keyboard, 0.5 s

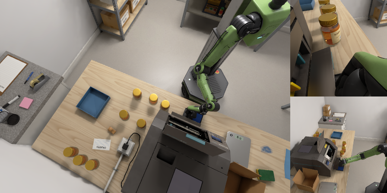R 296 1147 255, -27 80 -54, -61 29 74, 0, tips 21 44 80, 17 48 125, 6 44 74, -10 41 66. Base. Camera 1172, -2 94 35, 100 2 0

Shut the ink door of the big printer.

> a10 r36 s20 k6 q9 j4 index 0 -1 0
